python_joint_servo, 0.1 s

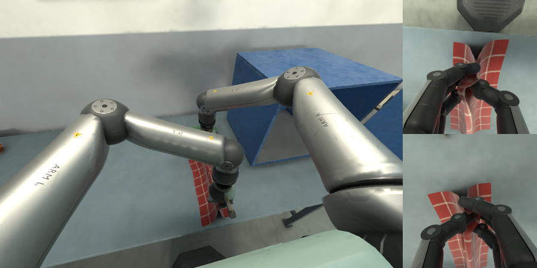R joints 101 18 -124 80 -62 15 -116, 601 -144 92, 0 -1 -100, -4 -100 1, 0, tips 0 -2 140, 23 -7 140, 0 13 148, -23 -1 144. L joints 94 -12 -106 102 -72 0 112, 327 -135 97, 0 -2 -100, 3 100 -2, 0, tips 0 2 140, 23 5 141, 0 -12 148, -23 -1 143. Torso joints 762. Base. Head -12 45. Camera 136 -19 691, 69 -15 -71, -21 -98 0
right.servo_j([1.757, 0.315, -2.160, 1.388, -1.084, 0.259, -2.019])
right.gripper.move(0.000)
right.move_thumb(0.000, -0.002, 0.140)
right.move_index(0.023, -0.007, 0.140)
right.move_middle(0.000, 0.013, 0.148)
right.move_ring(-0.023, -0.001, 0.144)
left.servo_j([1.640, -0.217, -1.847, 1.780, -1.250, -0.002, 1.962])
left.gripper.move(0.000)
left.move_thumb(0.000, 0.002, 0.140)
left.move_index(0.023, 0.005, 0.141)
left.move_middle(0.000, -0.012, 0.148)
left.move_ring(-0.023, -0.001, 0.143)
torso.move(0.762)
base.move(0.000, 0.000, 0.000)
head.move(-0.209, 0.784)

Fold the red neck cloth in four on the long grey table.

right.servo_j([1.794, 0.319, -2.156, 1.403, -1.098, 0.284, -2.012])
right.move_thumb(0.000, 0.014, 0.130)
right.move_middle(0.000, -0.009, 0.139)
right.move_ring(-0.023, -0.008, 0.140)
left.servo_j([1.718, -0.227, -1.852, 1.797, -1.218, 0.073, 1.981])
left.move_thumb(0.000, -0.015, 0.130)
left.move_index(0.023, 0.006, 0.141)
left.move_middle(0.000, 0.009, 0.139)
left.move_ring(-0.023, 0.006, 0.140)
torso.move(0.765)
